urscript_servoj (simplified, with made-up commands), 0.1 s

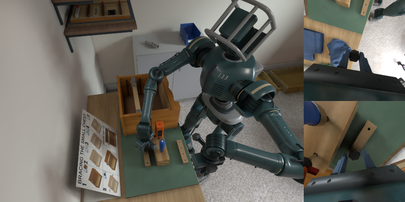R joints 82 -5 -114 50 -81 67 -63, 526 32 853, -1 0 -100, 88 48 -1, 44. L joints 104 72 -92 112 -82 99 -62, 398 342 1095, 0 0 -100, -98 22 0, 29. Torso joints 454. Base. Camera 712 519 1850, -29 -60 -75, -90 43 0
right: servoj([1.4226, -0.0894, -1.9885, 0.8727, -1.4177, 1.1746, -1.1065])
right: rq_move(152)
left: servoj([1.8077, 1.2637, -1.6023, 1.9594, -1.4313, 1.7225, -1.0879])
left: rq_move(189)
set_torso([0.454])
set_base([0.000, 0.000, 0.0000])

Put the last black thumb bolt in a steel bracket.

right: servoj([1.4030, -0.0975, -1.9943, 0.8512, -1.4245, 1.1606, -1.1139])
left: rq_move(194)
